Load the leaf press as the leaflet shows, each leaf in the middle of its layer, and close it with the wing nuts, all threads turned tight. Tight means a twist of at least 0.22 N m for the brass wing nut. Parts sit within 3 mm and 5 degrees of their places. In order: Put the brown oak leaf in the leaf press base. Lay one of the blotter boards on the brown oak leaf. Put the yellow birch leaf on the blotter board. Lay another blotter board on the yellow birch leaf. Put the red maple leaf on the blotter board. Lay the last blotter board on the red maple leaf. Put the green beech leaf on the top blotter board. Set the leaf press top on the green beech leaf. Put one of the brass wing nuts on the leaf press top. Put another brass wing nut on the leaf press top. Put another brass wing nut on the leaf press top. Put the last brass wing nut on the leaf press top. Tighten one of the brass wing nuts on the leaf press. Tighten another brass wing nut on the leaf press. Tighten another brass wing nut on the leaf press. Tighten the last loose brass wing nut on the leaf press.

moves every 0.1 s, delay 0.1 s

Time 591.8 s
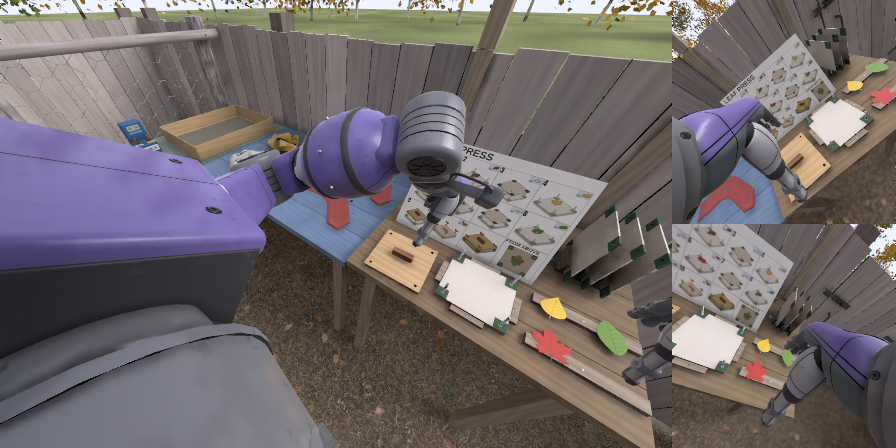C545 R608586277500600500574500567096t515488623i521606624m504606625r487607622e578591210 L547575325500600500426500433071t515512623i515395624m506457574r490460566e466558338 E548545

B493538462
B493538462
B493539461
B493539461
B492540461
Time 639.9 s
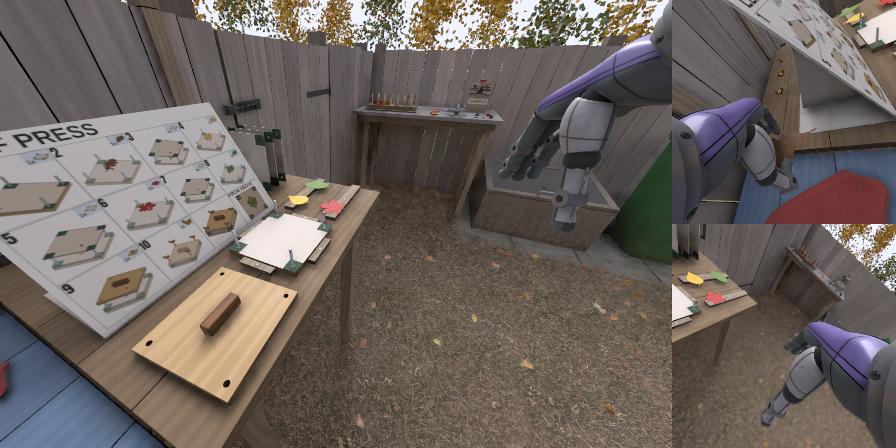C535 R555528308500600500521500598096t515488623i521606624m504606625r487607622e605524259 L369559294502600500501500400029t516483607i516422608m506455566r490458559e379528200 E512535

L540490469499507499500
L540490476500508499500
L541490489500511499500
L543491501499514499500e494501509
L543492513499517499500
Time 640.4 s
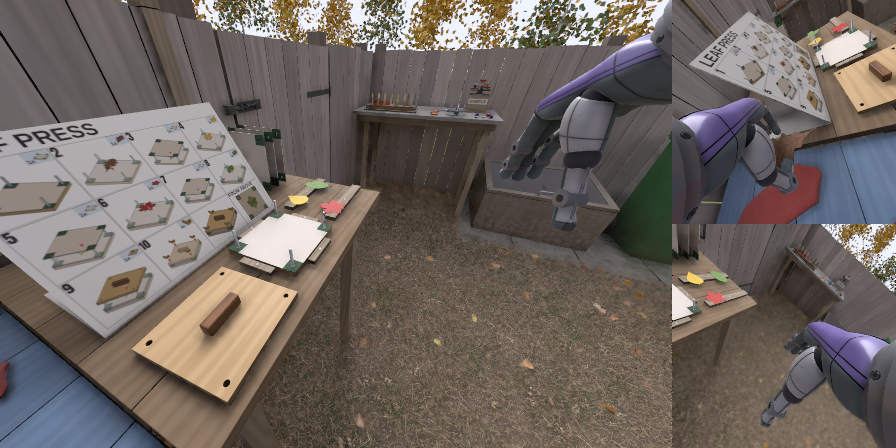C535 R555528308500600500521500598096t515488623i521606624m504606625r487607622e605524259 L388554281502600500491500400029t516483607i516422608m506455566r490458559e386529187 E512535

L544493521500519499500
L544493524500519499500
L545493525500520499500
L544493524500519500500
L544492524500519500500e487498558
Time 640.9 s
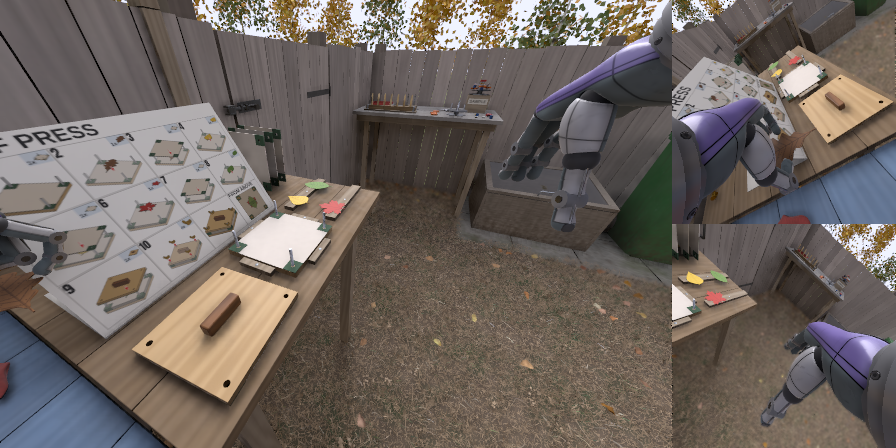C535 R555528308500600500521500598096t515488623i521606624m504606625r487607622e605524259 L411550289502600498460499408029t516483607i516422608m506455566r490458559e377527205 E512535

L544493525500518499500e491501562
L544494526500517499500e496504566
L540497528501513500500e501505562
L538501532501507500500
L534506537500499500500
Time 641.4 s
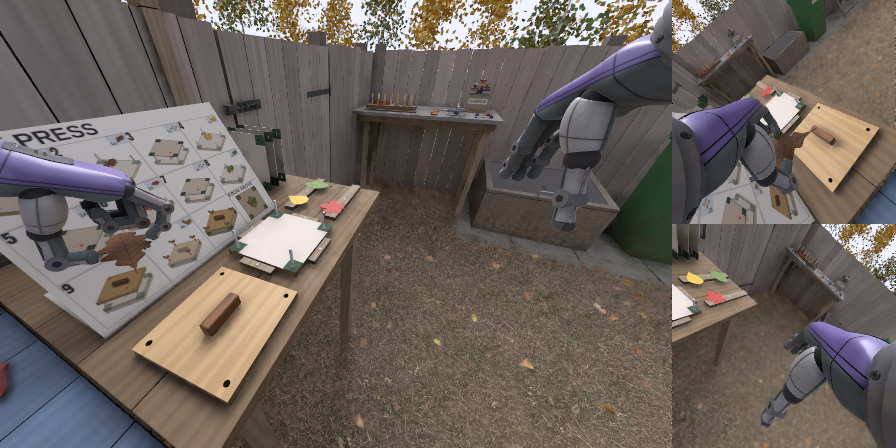C535 R555528308500600500521500598096t515488623i521606624m504606625r487607622e605524259 L437546304501600497431499428029t516483607i516422608m506455566r490458559e373527239 E512535

L530510542500493500500
L528513545501489499500
L527514545501487499500
L525513542501488500500
L523512540501488500500
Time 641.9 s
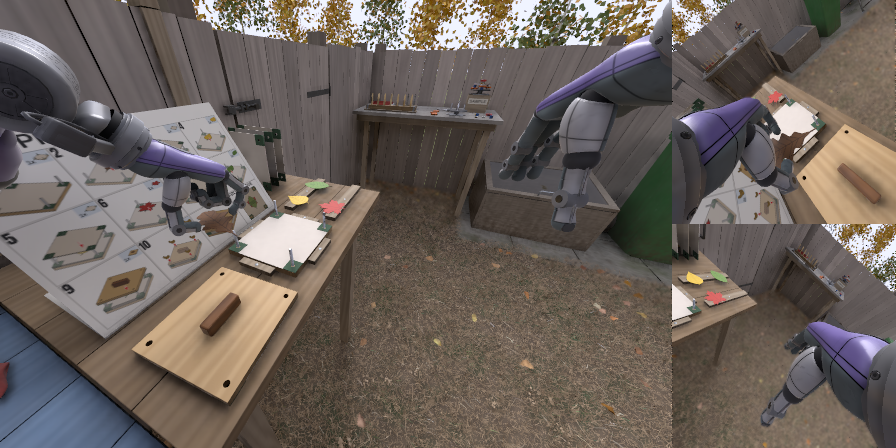C535 R555528308500600500521500598096t515488623i521606624m504606625r487607622e605524259 L453551326502600497440499420029t516483607i516422608m506455566r490458559e382532267 E512535

L518511533501490500500
L514508526501492500500
L507505514501495501500
L502502505
hold
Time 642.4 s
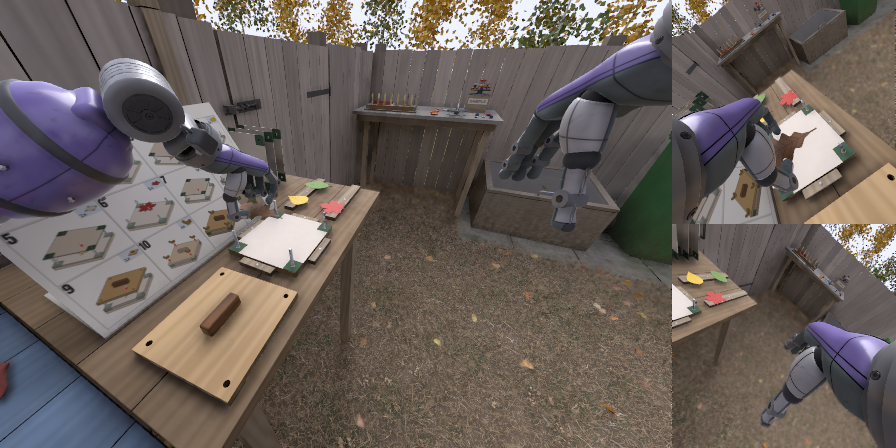C535 R555528308500600500521500598096t515488623i521606624m504606625r487607622e605524259 L463556342502600498453499412029t516483607i516422608m506455566r490458559e392535282 E512535

hold
hold
L504506508500498500500
L508512516500497500500
L511519522500496500500e513504513
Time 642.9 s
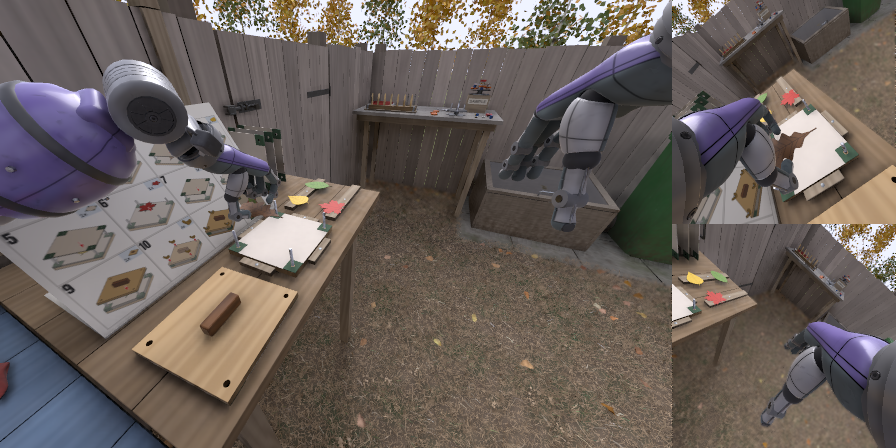C535 R555528308500600500521500598096t515488623i521606624m504606625r487607622e606524259 L463557343502600498454499411029t516483607i516422608m506455566r490458559e393536283 E512535

L511523523500495500500
L509526518500496500500
L506529511501497500500
L502527505
L500522501
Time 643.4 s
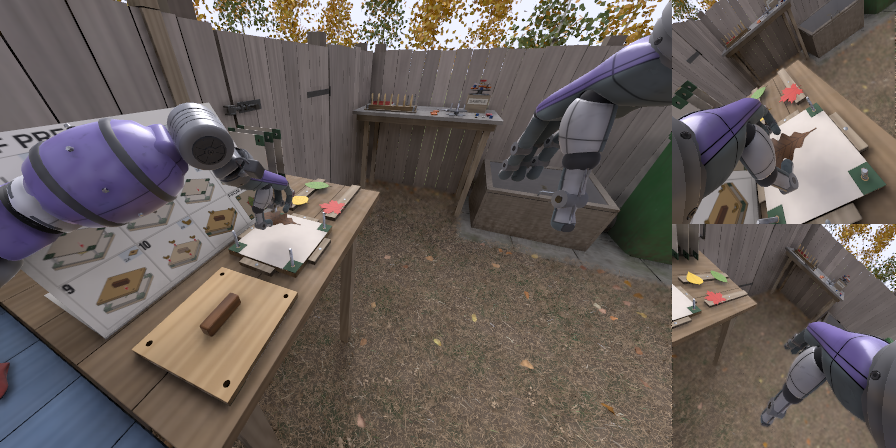C535 R555528308500600500521500598096t515488623i521606624m504606625r487607622e605524259 L468568352502600498460499408029t516483607i516422608m506455566r490458559e398540288 E512535

L500511500
hold
hold
L500500499
hold
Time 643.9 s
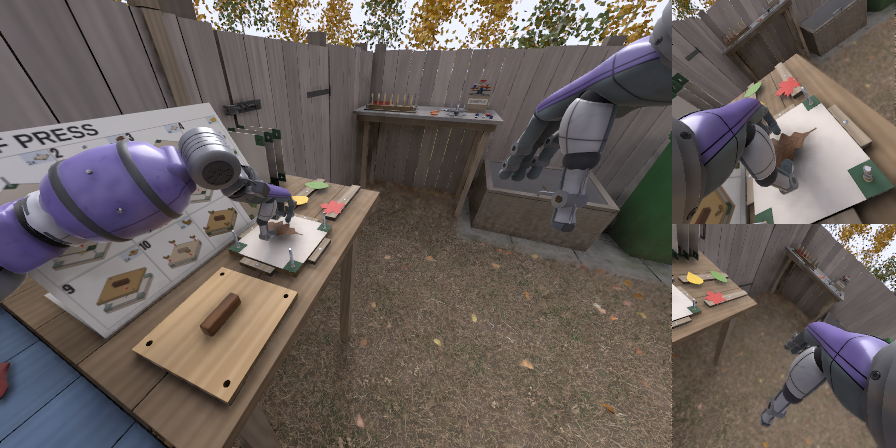C535 R555528308500600500521500598096t515488623i521606624m504606625r487607622e605524259 L468576353502600499461500408029t516483607i516422608m506455566r490458559e398542287 E512535

L500500500
L500501500
L500507500499500499500
L500514500
L500514500
L501509500
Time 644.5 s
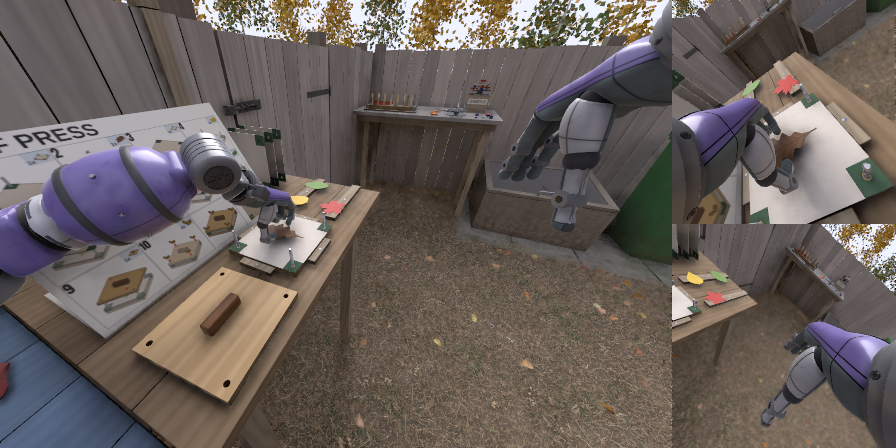C535 R555528308500600500521500598096t515488623i521606624m504606625r487607622e606524259 L468579353503600498461499408029t516483607i516422608m506455566r490458559e398543287 E512535

hold
L500501500
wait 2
L500500499
L500499499
L500500499
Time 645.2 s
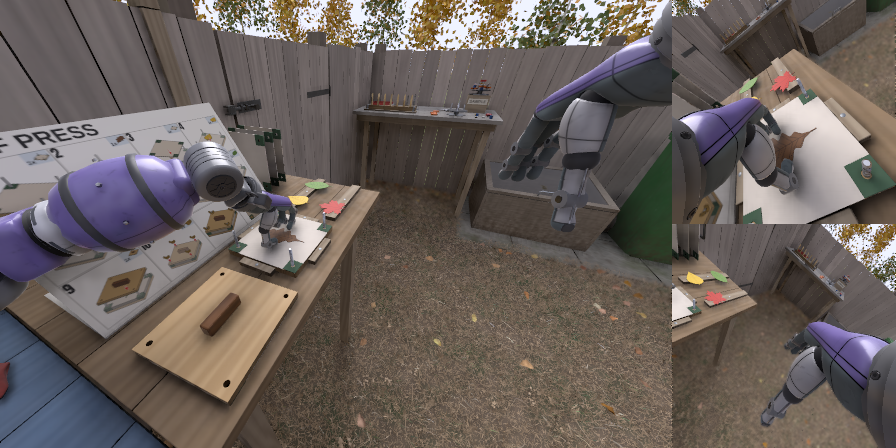C535 R555528308500600500521500598096t515488623i521606624m504606625r487607622e606524259 L468581353503600498461499408029t516483607i516423608m506455566r490458559e398544287 E512535

L499501500
hold
L500501500
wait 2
Lt500498500i500502500
L500500500t501500500i500501500
Lt500501500i500499500
Lt500502501i500498502
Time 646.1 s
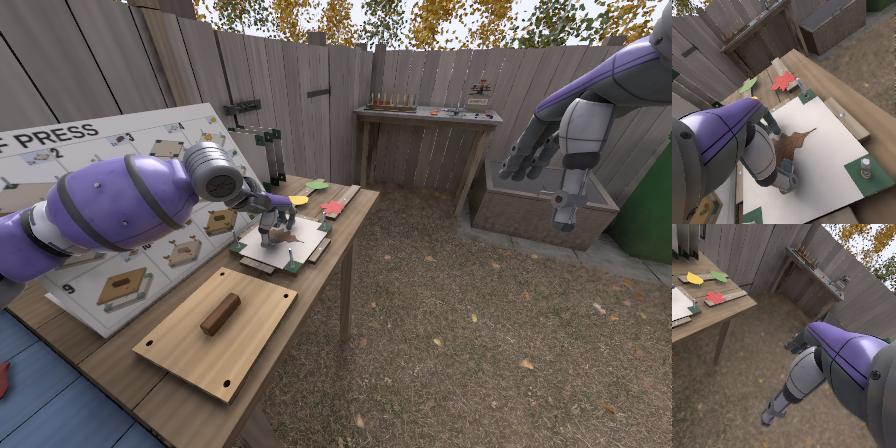C535 R555528308500600500521500598096t515488623i521606624m504606625r487607622e606524259 L468581353503600498461499408029t516483607i516423608m506455566r490458559e398544287 E512535

Lt499503501i499497503
hold
Li499497502
L500501501
L500500501i499496502
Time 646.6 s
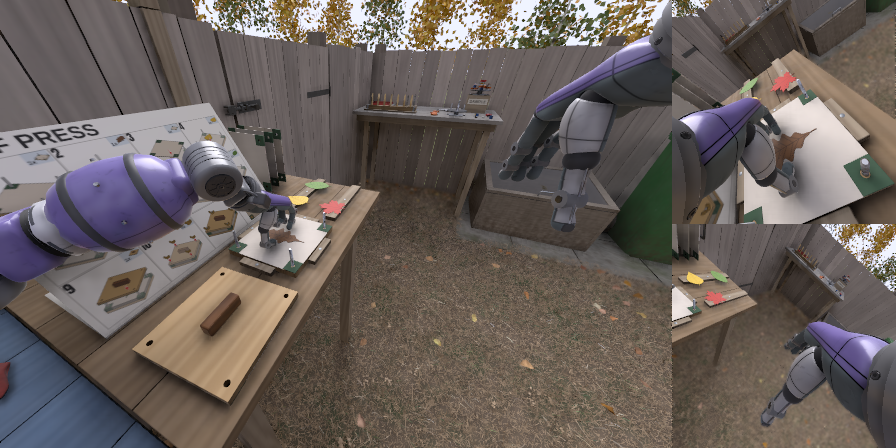C535 R555528308500600500521500598096t515488623i521606624m504606625r487607622e606524259 L468580353503600498461500408032t515486608i516422609m506455566r490458559e397544287 E512535

hold
L500501500i499496501
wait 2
L499500500t499505508i499491510m500500502r500501502
L499499500i500490511m500501505r500501504
L499498500t500504506i500489509m500501505r500501505
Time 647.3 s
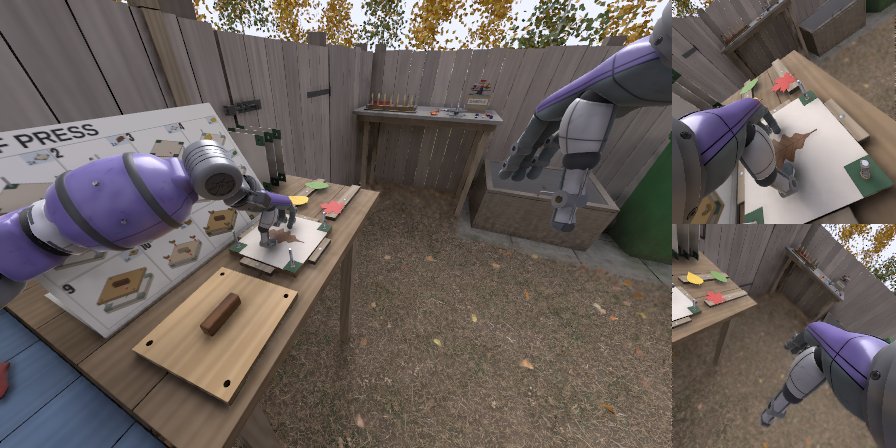C535 R555528308500600500521500598096t515488623i521606624m504606625r487607622e606524259 L468579353503600499461500408035t515487610i515419613m506456567r490458560e397544287 E512535

L500497501i500489505m500500505r500501504
L500490502t500501501i500491502m500500503
L500480501e502489504
L499469497500501500500i500504497m500500501r500500501
L497465492500502500500i500506496
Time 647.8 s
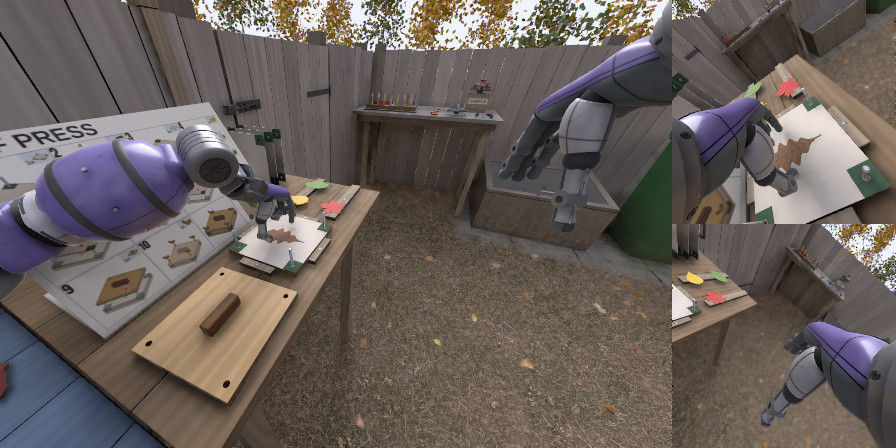C535 R555528308500600500521500598096t515488623i521606624m504606625r487607622e605524259 L468573353503600498461499408045t515492617i515408622m506456574r490460565e398541287 E512535

L495465486500504500500i500505497
L493466480500507501500
L490472472500511501500
L489477467500515501500
L488478465501517501500
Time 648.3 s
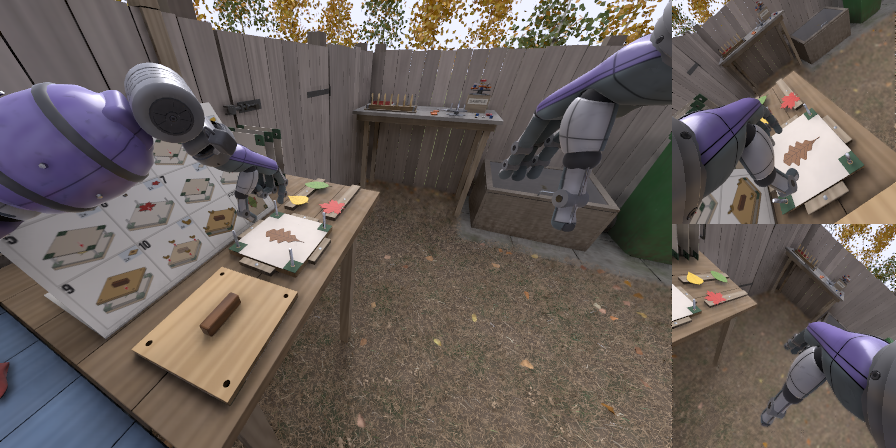C535 R555528308500600500521500598096t515488623i521606624m504606625r487607622e605524259 L465556344502600499451500413042t515492617i515414619m506456574r490460566e394535284 E512535

L488481465501516501500
L489483468500515501500
L490485472500513500500
L495492484500508500500
hold
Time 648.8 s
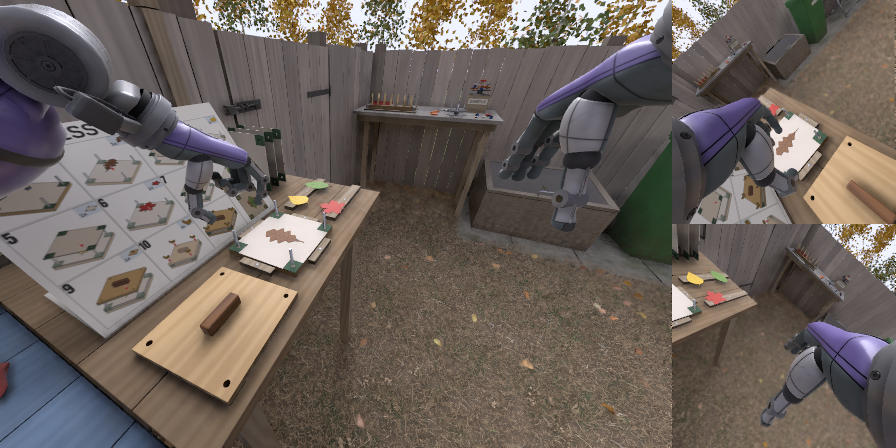C535 R555528308500600500521500598096t515488623i521606624m504606625r487607622e605524259 L459546326500600501429500430042t515492617i515414619m506456574r490460566e386532274 E512535

L500500500
hold
hold
B500498503
B501494509
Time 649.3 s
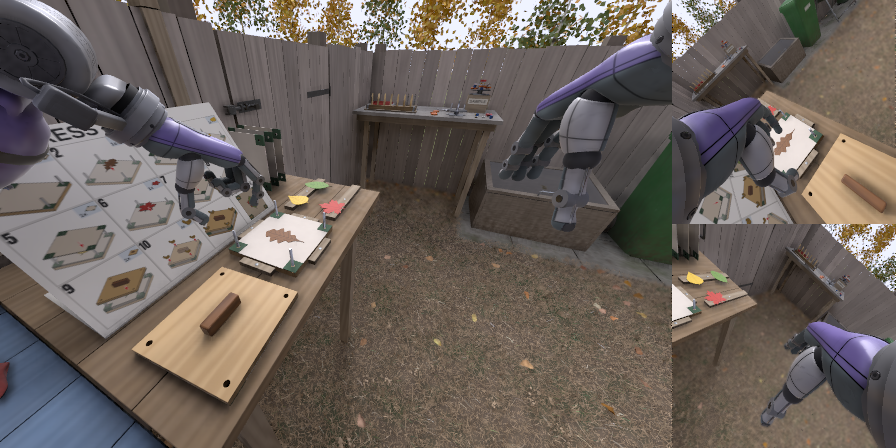C535 R555528308500600500521500598096t515488623i521606624m504606625r487607622e606524259 L459545325500600500427500432042t515492617i515414619m506456574r490460566e385531273 E512535

B503489516
B504485523
B504481529
B505477535
B506474540
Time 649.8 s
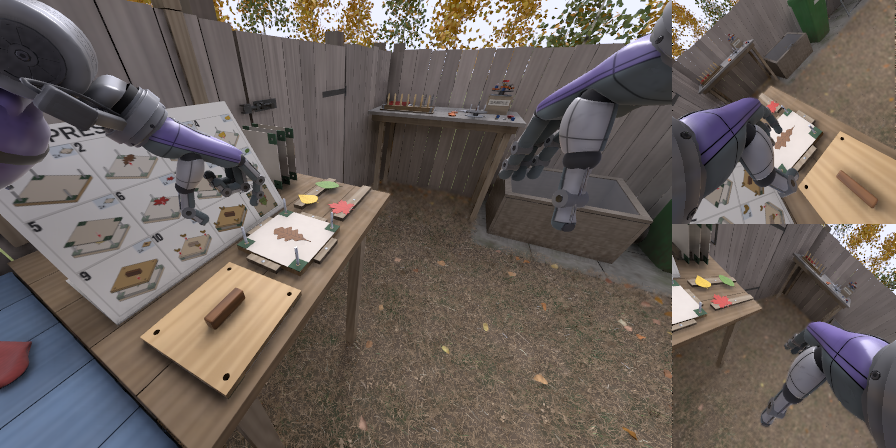C535 R555528308500600500521500598096t515488623i521606624m504606625r487607622e605524258 L459545325500600500427500432042t515492617i515414619m506456574r490460566e385531275 E512535

B507471545
B508468549
B509466553
B509465555
B510463557
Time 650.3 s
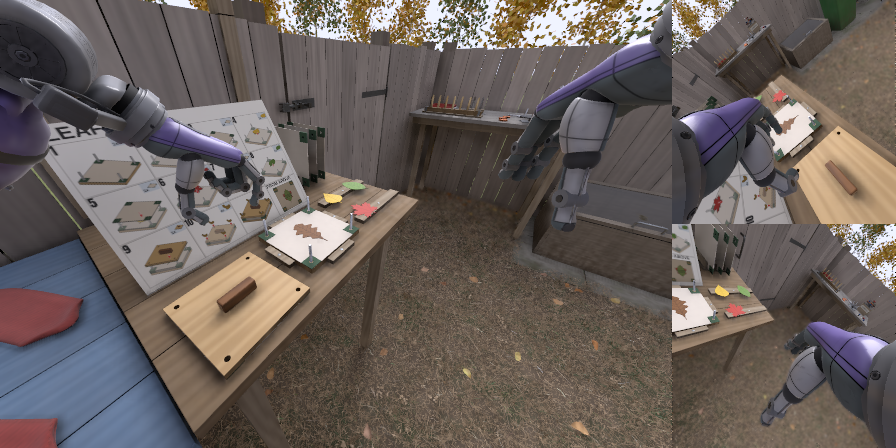C535 R555528308500600500521500598096t515488623i521606624m504606625r487607622e605524257 L459545325500600500427500432042t515492617i515414619m506456574r490460566e385531275 E512535

B510462558
B510462558
B509463557
B509464557
B509465554
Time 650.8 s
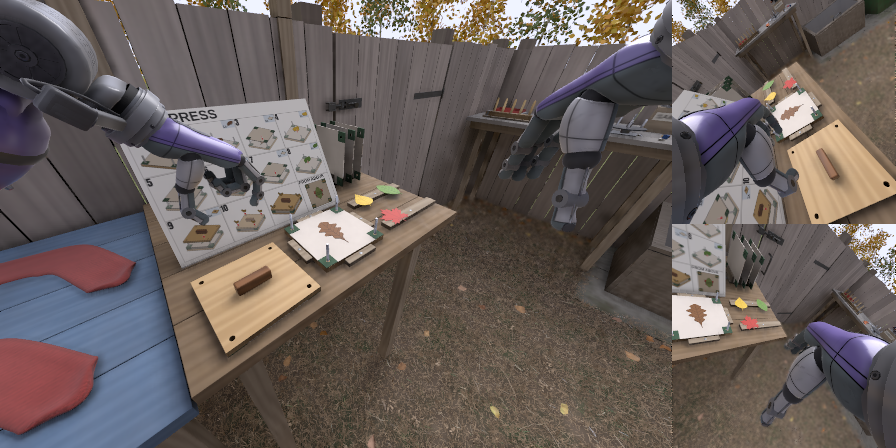C535 R555528308500600500521500598096t515488623i521606624m504606625r487607622e605524259 L459545325500600500427500432042t515492617i515414619m506456574r490460566e385531273 E512535

B509466553
B508468549
B507471545
B506474540
B505477535
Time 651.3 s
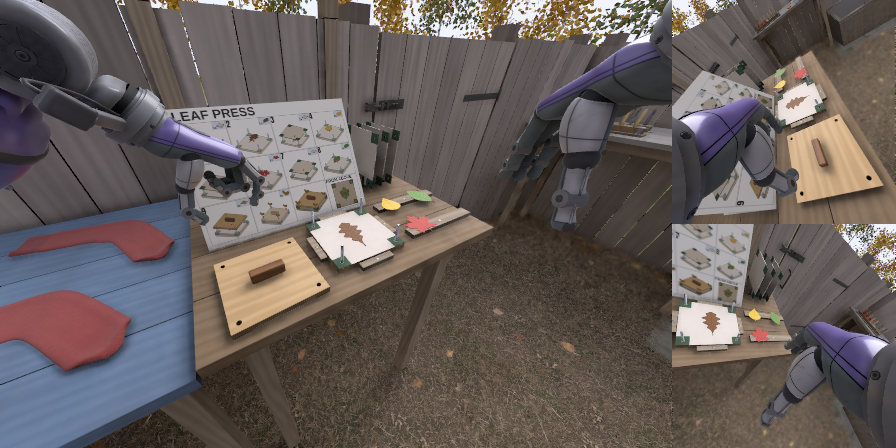C535 R555528308500600500521500598096t515488623i521606624m504606625r487607622e605524258 L459545325500600500427500432042t515492617i515414619m506456574r490460566e385531275 E512535

B504481529
B503486522
B503490516
B502494509
hold
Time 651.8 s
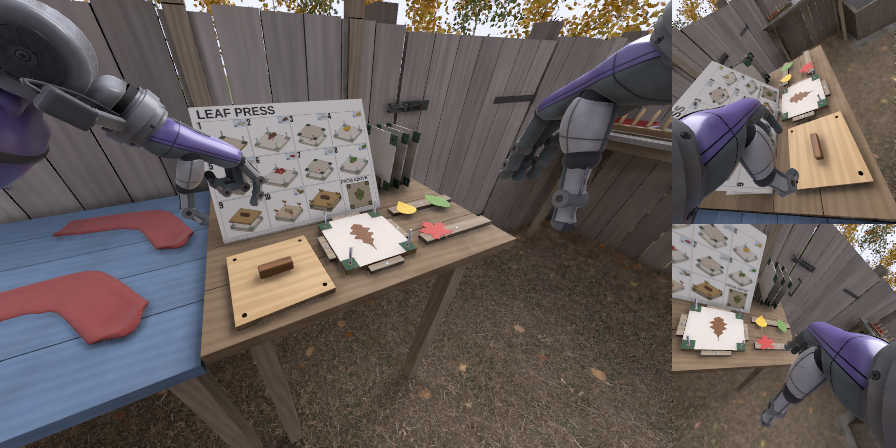C535 R555528308500600500521500598096t515488623i521606624m504606625r487607622e605524259 L459545325500600500427500432042t515492617i515414619m506456574r490460566e385531273 E512535

B500498502
B502494506
B503489511
B505485515
B506482518
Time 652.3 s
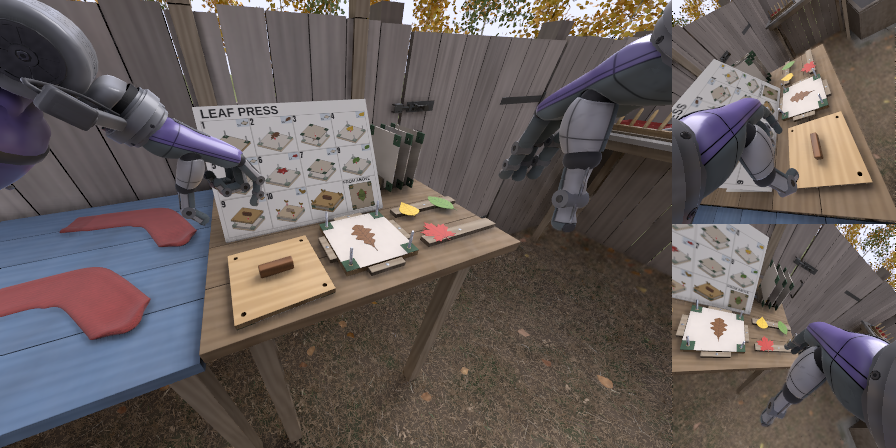C535 R555528308500600500521500598096t515488623i521606624m504606625r487607622e605524259 L459545325500600500427500432042t515492617i515414619m506456574r490460566e385531274 E512535

B507479522
B508476525
B510473527
B511470530
B511468533
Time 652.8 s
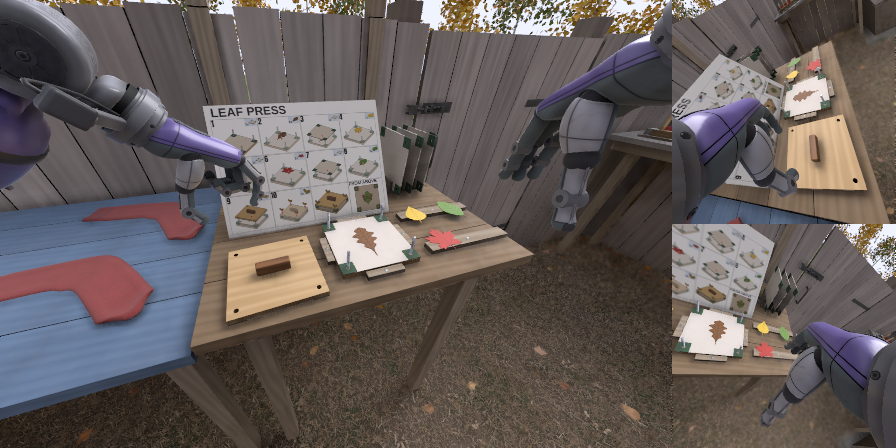C535 R555528308500600500521500598096t515488623i521606624m504606625r487607622e605524258 L459545325500600500427500432042t515492617i515414619m506456574r490460566e385531274 E512535

B512466535
B513464537
B513463537
B514462538
B514462539
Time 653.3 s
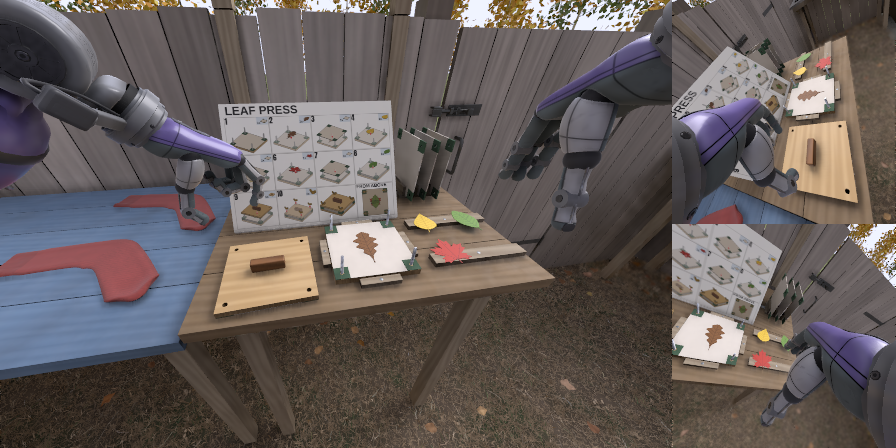C535 R555528308500600500521500598096t515488623i521606624m504606625r487607622e604524257 L459545325500600500427500432042t515492617i515414619m506456574r490460566e384531274 E512535

B514461540
B513462539
B513463538
B513464538
B513465536
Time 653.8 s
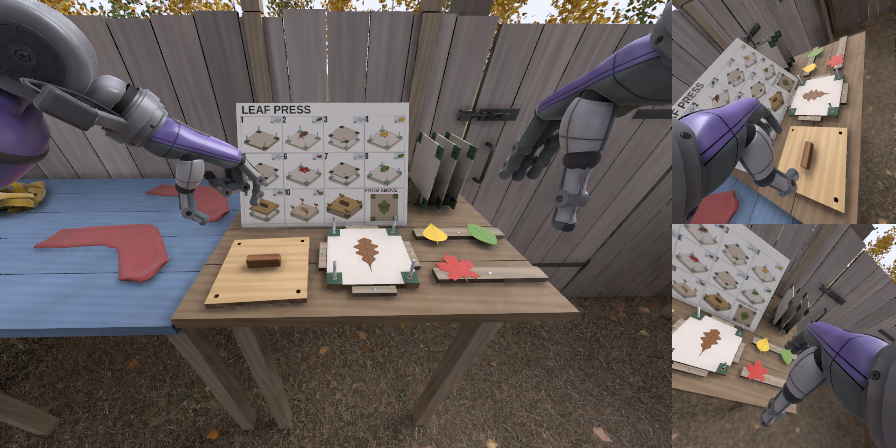C535 R555528308500600500521500598096t515488623i521606624m504606625r487607622e605524259 L459545325500600500427500432042t515492617i515414619m506456574r490460566e385531273 E512535

B512466534
B511468532
B510471529
B509474527
B508477524
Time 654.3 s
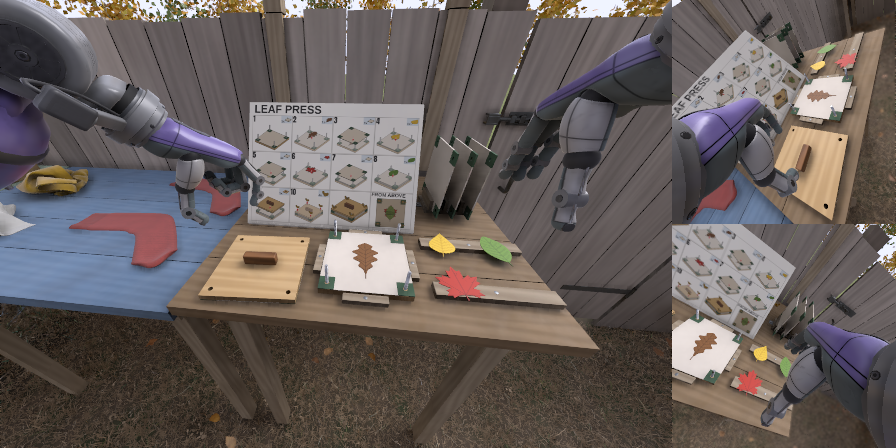C535 R555528308500600500521500598096t515488623i521606624m504606625r487607622e604524258 L458545325500600500427500432042t515492617i515414619m506456574r490460566e384531274 E512535

B507480520
B506483517
B504487513
B503491509
B502495506
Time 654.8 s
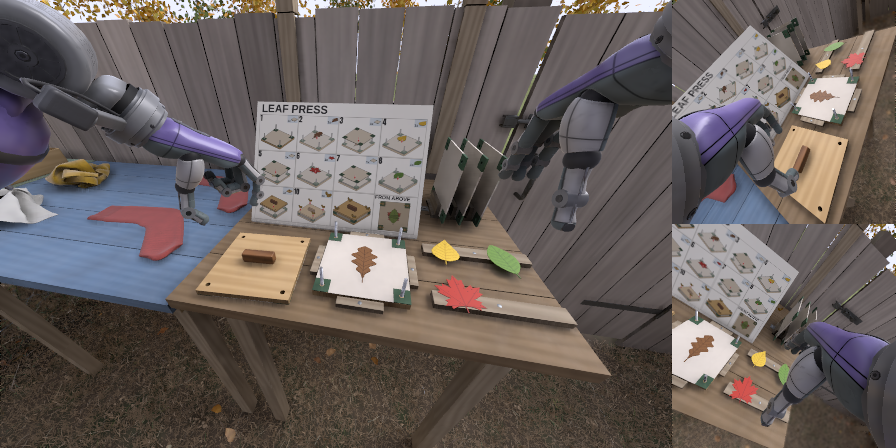C535 R555528308500600500521500598096t515488623i521606624m504606625r487607622e605524259 L458545325500600500427500432042t515492617i515414619m506456574r490460566e385531273 E512535

hold
hold
hold
hold
hold
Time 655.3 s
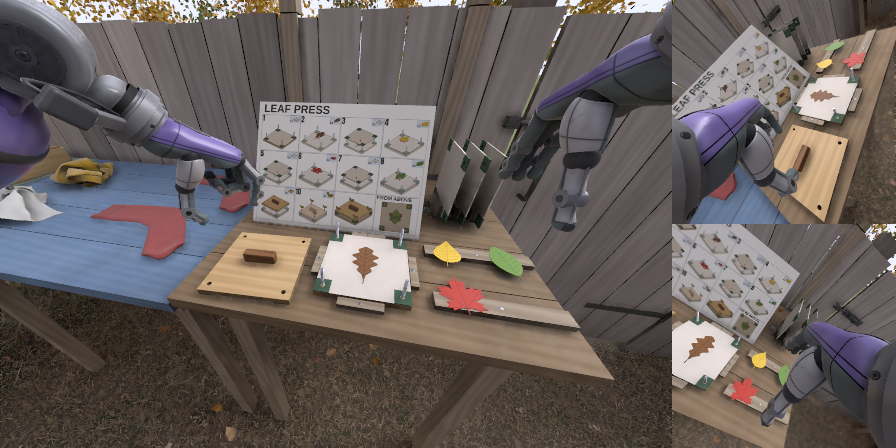C535 R555528308500600500521500598096t515488623i521606624m504606625r487607622e606524259 L459545325500600500427500432042t515492617i515414619m506456574r490460566e385531273 E512535

E496500
E480500
E460500
E449500
E458500
hold
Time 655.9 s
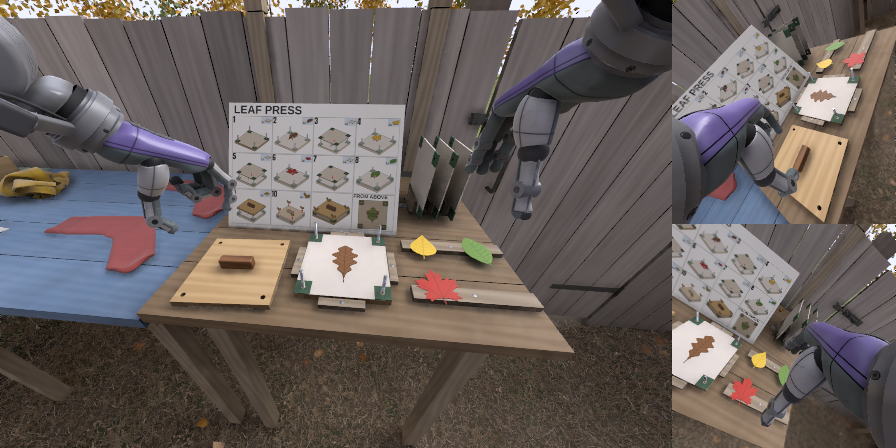C535 R545528314500600500508500600096t515488623i521606624m504606625r487607622e601524272 L447545319500600500436500423042t515492617i515414619m506456574r490460566e380531258 E505535

hold
hold
hold
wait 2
R500500506502500502500t500501501i500499501m500498500r500498500e505499496 L497500502500499500500
R500500513505500504500t500507501i500493501m500493500r500493500e510496491 L495501504
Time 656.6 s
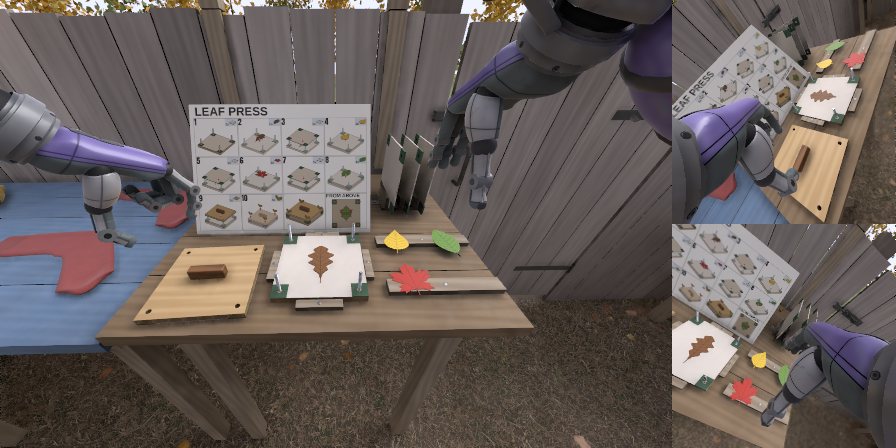C535 R537528318500600500500500600096t515488623i521606624m504606625r487607622e597524281 L439545314500600500443500418042t515492617i515414619m506456574r490460566e378531248 E500535

R501499517506500506500t500511501i500488501m500488500r500488500e512497489 L496501503500499500500
R501498518507500506500t500515501i500486501m500488500r500488500e512497489
R502498519508500506500t500513500i500488500m500488500r500488500
R503497521510500506500t500512500i500489500m500488500r500488500
R504495523511500506500t500513500i500490500m500488500r500488500 L500499501
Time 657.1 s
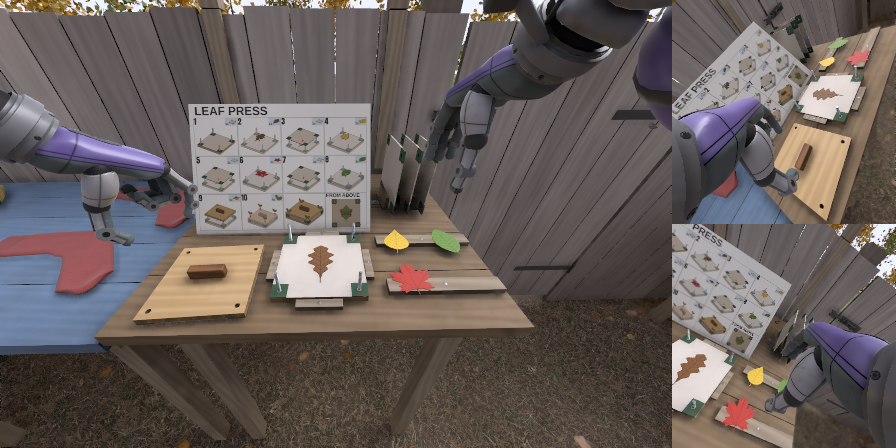C535 R537527327491599511500489599071t515504625i521589626m504591625r488591622e602523276 L438545315500600500444500417042t515492617i515414619m506456574r490460566e378531248 E500535

R506494524512500506500t500511500i500490500m500488500r500489500
R509493526514500505500t500508500i500496500m500499500r500495500
R511492528516500505500t500499500i500498500m500499500
R514491528517499504500t500499500i500499500m500499500r500498500
R516490526517499502500t501513498i500491499m500493499
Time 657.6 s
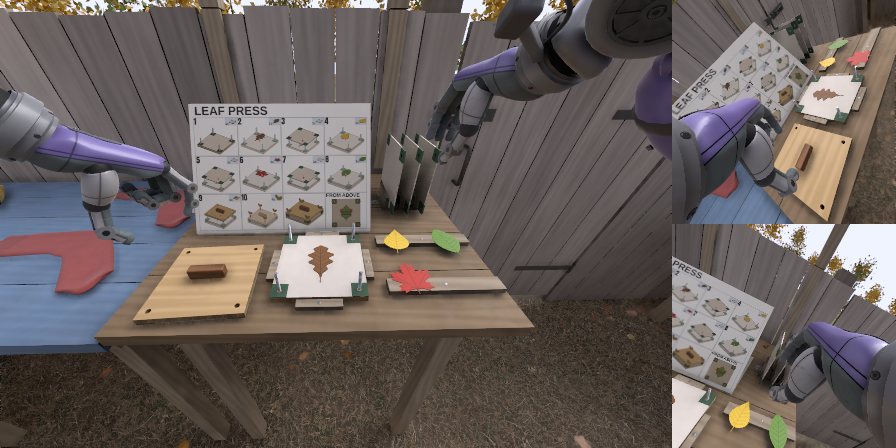C535 R541523341481592534502466594046t515518624i521577626m504580625r488578622e606529273 L438545315500600500444500417042t515492617i515414619m506456574r490460566e378531248 E500535

R518489524518499500500t500502500i500498500m500498500
R518488521518499499500t500506499i500496499m500497499
R519488519518499498500t499495500i500503500m500500501
R518489516518499496500t500496500
R518490513517499495500
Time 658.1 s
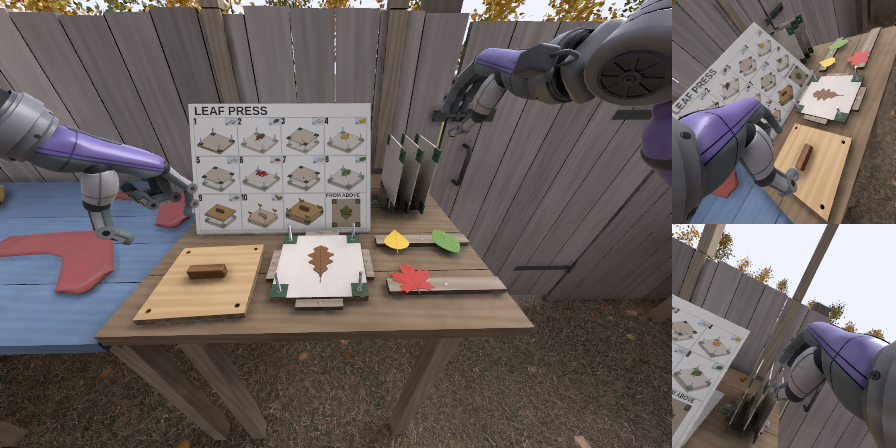C535 R550516355480577561500438578036t515523624i521572625m504575625r488576622e611535267 L438545315500600500444500417042t515492617i515414619m506456574r490460566e378531248 E500535

R518490511516499494500
R516491508515498493500m500500499
R515492505515497492500
R514494503515497491500
R513495502514497490500
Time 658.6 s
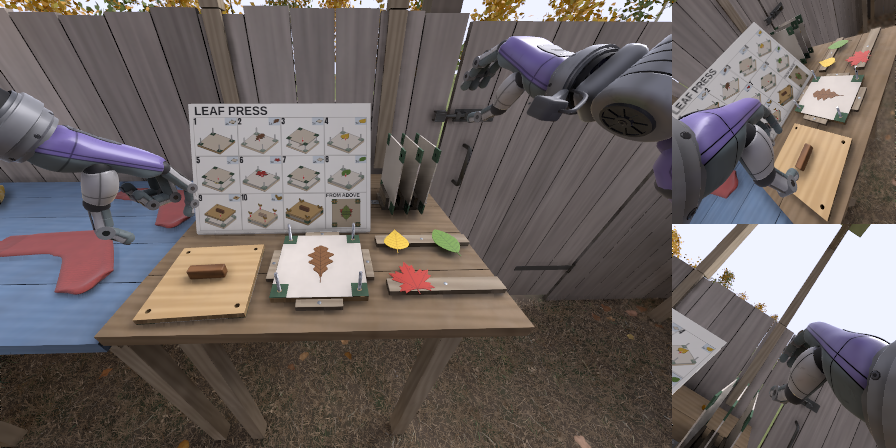C535 R559511360485559579490420559041t515519624i521575625m504575625r488576622e615539260 L438545315500600500444500417042t515492617i515414619m506456574r490460566e378531248 E500535

R511496500513497489500
R509498498513496488500
R507500496512496487500
R506501495511496487500
R505503494510495487500
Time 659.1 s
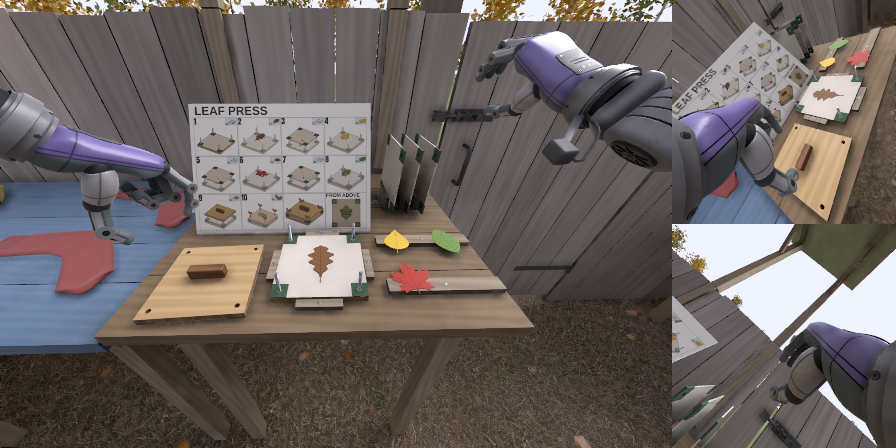C535 R565508361490539592467412534042t515519624i521575625m504575625r488576622e618541253 L438545315500600500444500417042t515492617i515414619m506456574r490460566e378531248 E500535

R504505493509495487500
R503507493508495486500
R502509492508494486500
R501511490508493485500
R501513489507493485500
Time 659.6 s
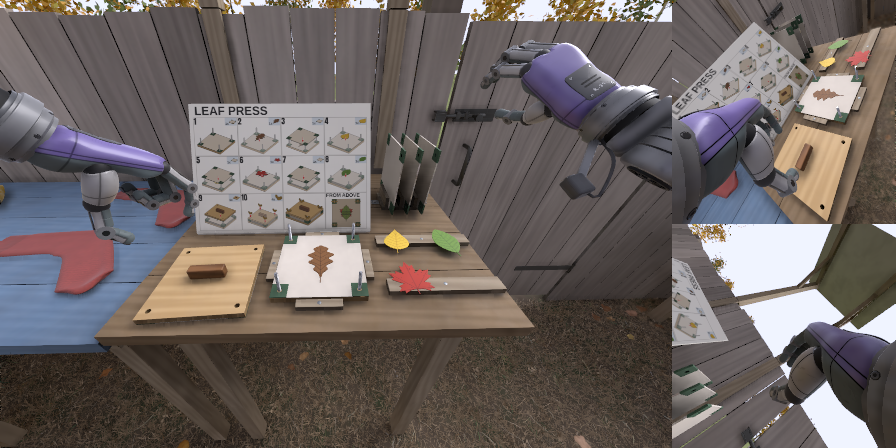C535 R567510357490526596445418516042t515519624i521575625m504575625r488576622e621540246 L438545315500600500444500417042t515492617i515414619m506456574r490460566e378531248 E500535

R501514489505493485500
R500516489505493485500
R500517488504493485500
R500520487503493485500
R501521486503492484500
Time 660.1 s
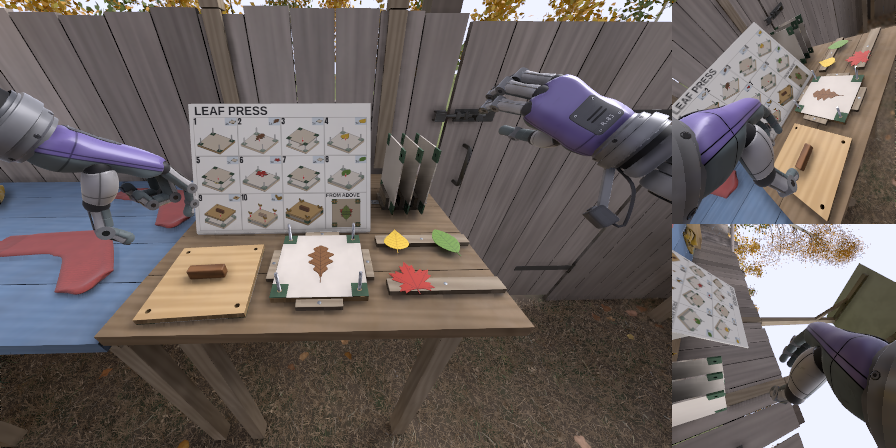C535 R567518351483518597422438498042t515519624i521575625m504575625r488576622e624536239 L438545315500600500444500417042t515492617i515414619m506456574r490460566e378531248 E500535

R500523485502491485500
R501524485501491485500
R503525485500491485500
R504526484500491485500
R505527484499491485500
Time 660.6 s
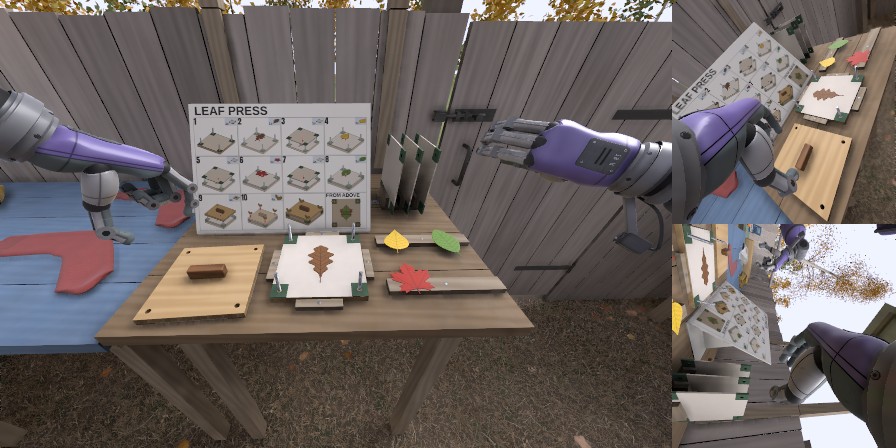C535 R567530343473521594409463482042t515519624i521575625m504575625r488576622e625534234 L438545315500600500444500417042t515492617i515414619m506456574r490460566e378531248 E500535

R506529486499491485500
R507530492499491486500
R507527512499494491500
R504524533500497496500
R498523545501499499500
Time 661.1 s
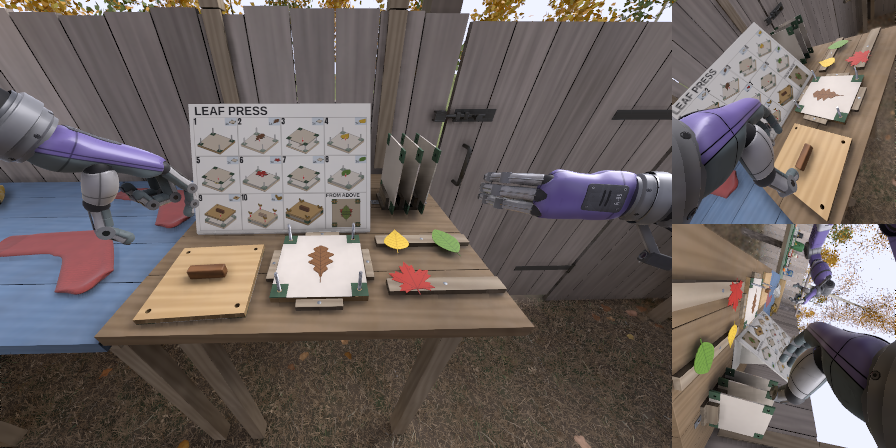C535 R570545339465529589406486468042t515519624i521575625m504575625r488576622e625535234 L438545315500600500444500417042t515492617i515414619m506456574r490460566e378531248 E500535

R493521547
R488518542500501501500
R486517537499501501500
R485516530498501500500
R486512523
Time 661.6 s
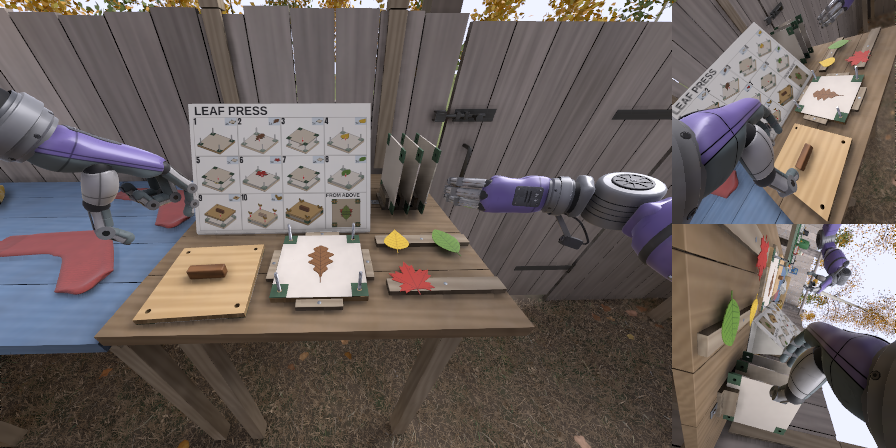C535 R566557362464529589407486467042t515519624i521575625m504575625r488576622e616545256 L438545315500600500444500417042t515492617i515414619m506456574r490460566e378531248 E500535

R489509517499500500500
R491508513499500500500
R495504507
R498501502
hold
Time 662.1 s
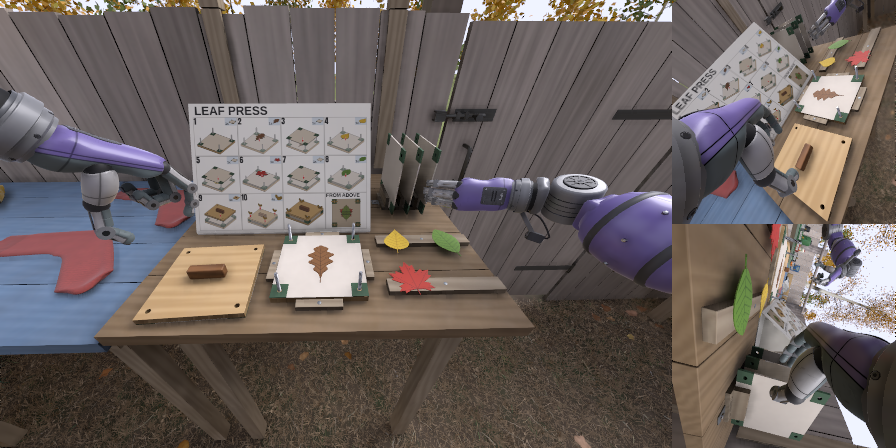C535 R561562370464531588407485467042t515519624i521575625m504575625r488576622e610547265 L438545315500600500444500417042t515492617i515414619m506456574r490460566e378531248 E500535

hold
hold
R500500510
R500500521
R500500524
R500500519500500500500
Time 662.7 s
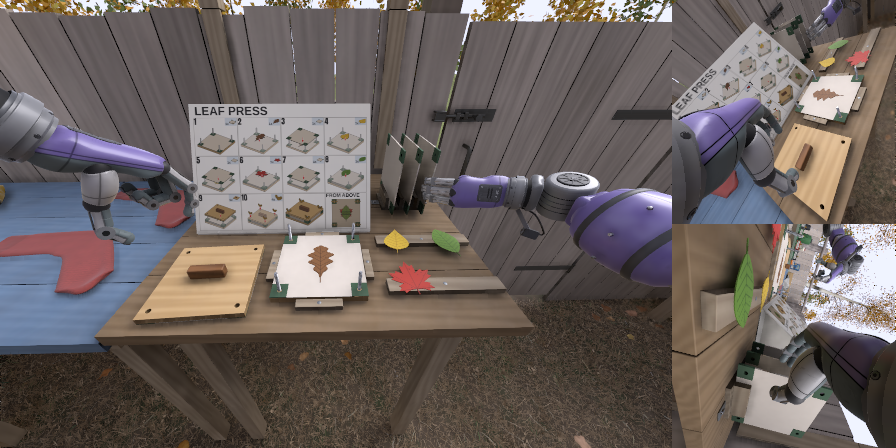C535 R561562373464531588407485467042t515519624i521575625m504575625r488576622e607548269 L438545315500600500444500417042t515492617i515414619m506456574r490460566e378531248 E500535

R500499510
R500499504500500500500
hold
hold
Rt500506500i500492500m500492500r500493500
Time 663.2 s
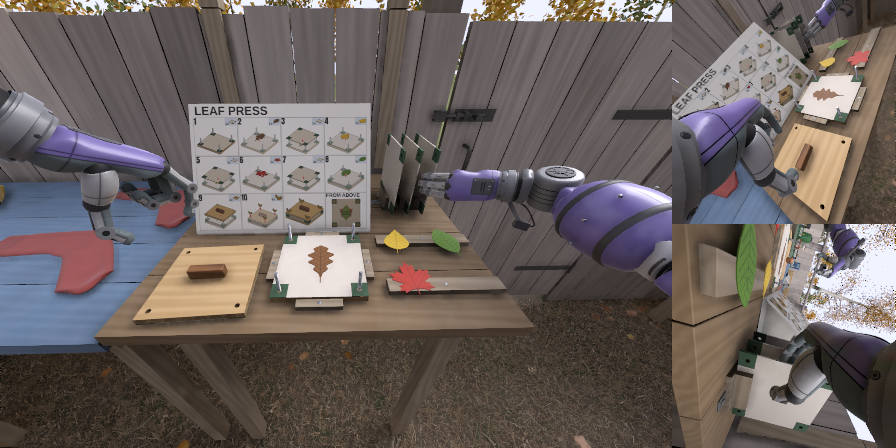C535 R561562380464531588407485467042t515519624i521575625m504575625r488576622e602547275 L438545315500600500444500417042t515492617i515414619m506456574r490460566e378531248 E500535

Rt499516501i501493501m500491500r500491500
Rt502528495i501487498
Rt503530491i500486496
Rt505530488i499486496
Ri499486495
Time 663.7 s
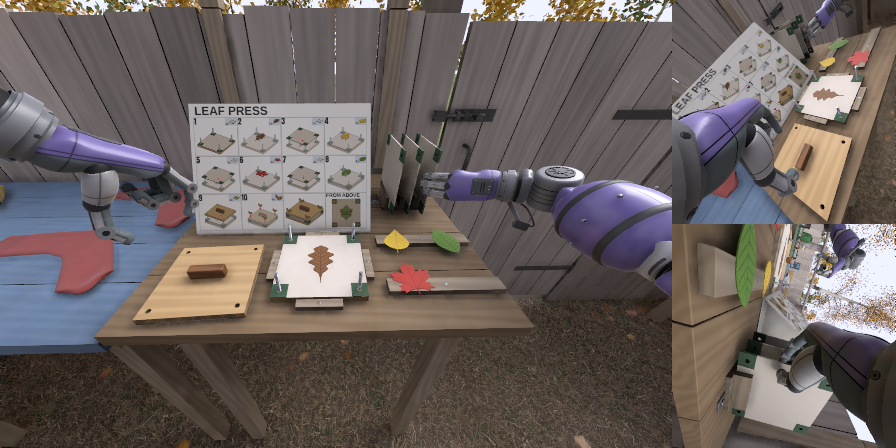C535 R561561380464531588407485467000t517549619i522562624m504566625r488567622e602547275 L438545315500600500444500417042t515492617i515414619m506456574r490460566e378531248 E500535

Rt505523487i499486494
Rt506525483i499485494
Rt506527478r500499500
Rt506525480i498483494m500498501r500497499
Rt505523481m500497500r500495499
